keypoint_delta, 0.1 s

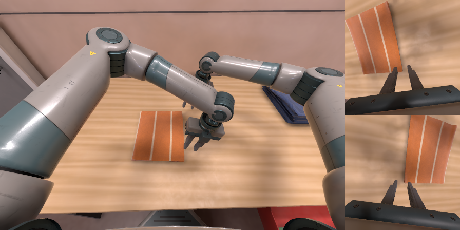R 84 547 520, -25 97 1, -97 -25 6, 36. L 78 548 278, -24 97 1, 97 24 -6, 35. Base. Head 0 50. Camera 1433, 0 77 64, 100 0 0

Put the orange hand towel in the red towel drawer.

R496493480511500497512505515 L472493496510499496511503514 B500500500
